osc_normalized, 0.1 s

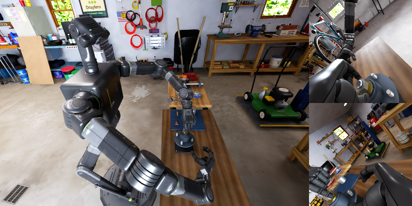R 527 -135 120, -34 92 -17, 94 35 0, 55, tips 15 12 125, 23 82 126, 7 82 125, -10 40 66, -21 40 59. L 467 2 137, 1 -14 -99, -8 99 -14, 19, tips 15 -24 124, 14 -71 126, 7 -45 63, -10 -43 55, -22 -42 51. Base. Camera 349 -615 776, -8 81 -57, 100 7 -4

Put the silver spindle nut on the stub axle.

[0.000, 0.003, 0.000, 0.000, 0.000, 0.000, -0.15, 0.000, 0.000, 0.000, 0.000, 0.000, 0.000, 0.000, 0.000, 0.000, 0.000, 0.000, 0.000, 0.000, 0.000, 0.000, -0.002, 0.012, -0.007, -0.043, 0.001, 0.000, 0.25, 0.000, 0.032, 0.000, -0.001, -0.041, -0.001, 0.000, 0.000, 0.006, 0.000, 0.006, 0.025, 0.006, 0.006, 0.031, 0.000, 0.000, 0.000]
